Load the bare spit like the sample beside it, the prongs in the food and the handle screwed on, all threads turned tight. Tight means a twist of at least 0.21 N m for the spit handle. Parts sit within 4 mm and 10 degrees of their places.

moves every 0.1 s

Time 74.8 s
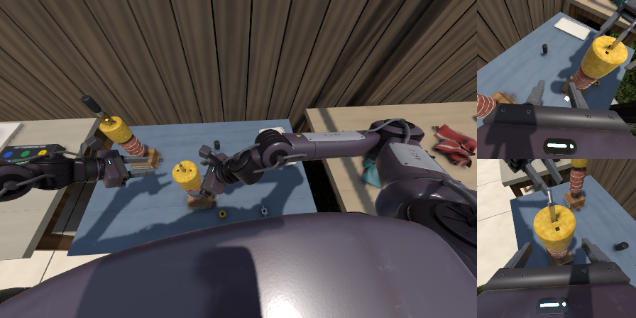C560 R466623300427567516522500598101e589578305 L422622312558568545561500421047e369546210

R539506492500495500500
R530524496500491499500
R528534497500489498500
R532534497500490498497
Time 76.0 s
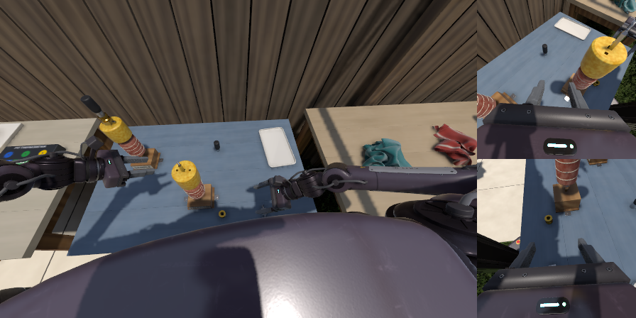C560 R517657292429570497496500600083e622563271 L422622312558568545561500421047e368547210

R543525492500496499500
R543525491500497499497
R537521492500497499500
R528516494500498499497
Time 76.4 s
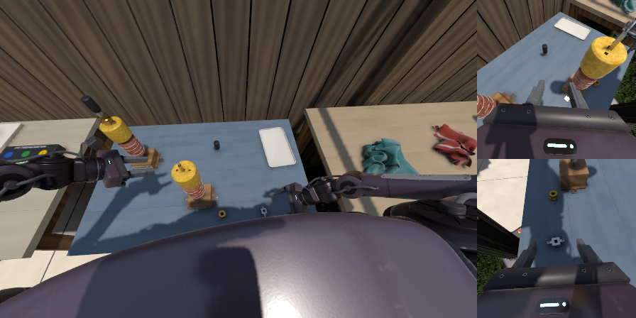C560 R534668289430571494491500600077e624560267 L422622312558568545561500421047e368547210

R516509496500499500500
R508504498500500500497
hold
hold
hold
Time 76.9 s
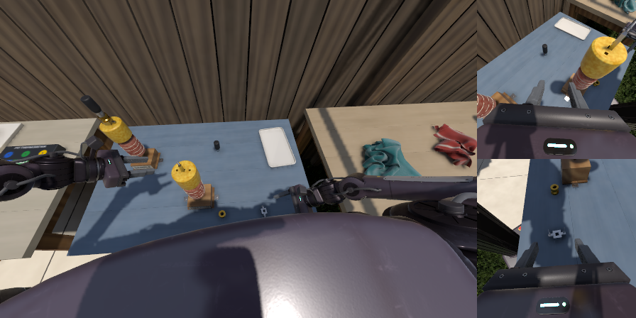C560 R538669289430571494491500600074e624559266 L422622312558568545561500421047e368547210

hold
hold
R499500500
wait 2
R498501499500499500500
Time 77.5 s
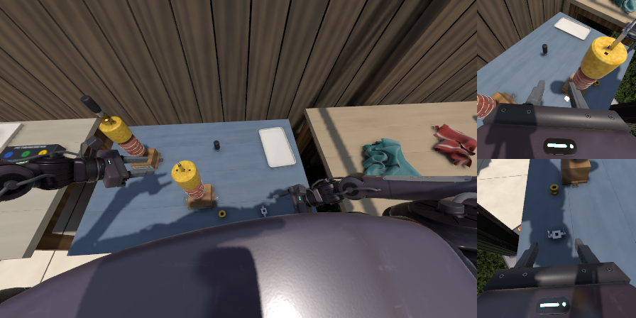C560 R537669289430571494491500600074e624559266 L422622312558568545561500421047e368547210

R489512498500497500500
R480523498500496500500
R477527498500495500500e485528524
R479525498500496500493
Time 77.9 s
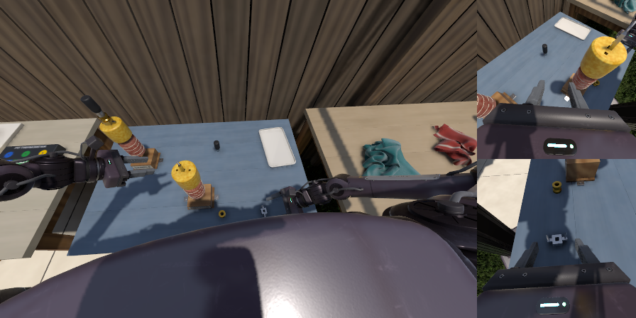C560 R530678288430571489485500599074e620569273 L422622312557568545561500421047e368547210

R483518498
R489512496
R495506497
hold
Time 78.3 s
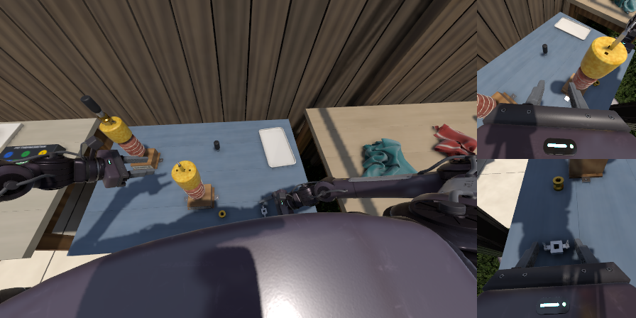C560 R525684287431571488483500599067e616575277 L422622312558568545561500421047e368547210

hold
R500499500500499500460
R500499500500499500460
R500500499500500500460
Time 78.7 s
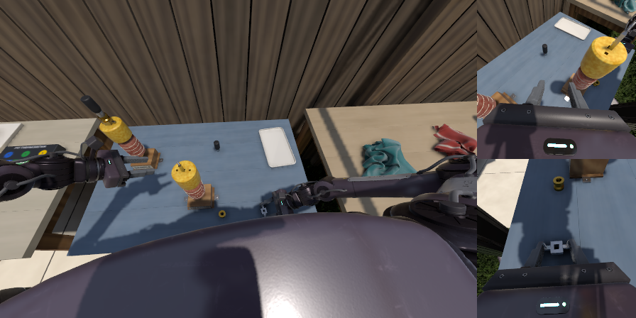C560 R524684288431571488483500598049e616575277 L422622312558568545561500421047e368547210

R501500499500500500490
R501500499500500500490
R501500499500500500490
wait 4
R500482499
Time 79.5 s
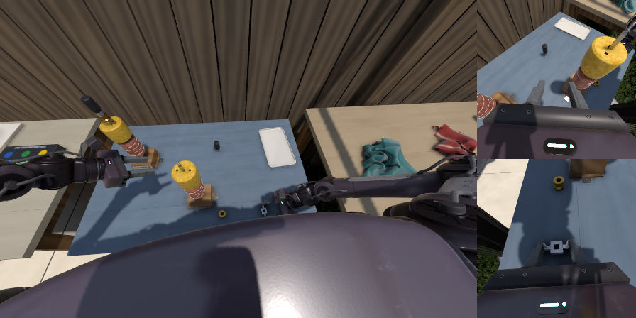C560 R525683287431571488483500598049e616575277 L422622312558568545561500421047e368547210

R498464500499501501500 L501498499501500499500
R492457504496502504500 L502494499504503495500
R486458507492503507500 L504490500508506492500
R479459511487505511500 L504488501510507490500
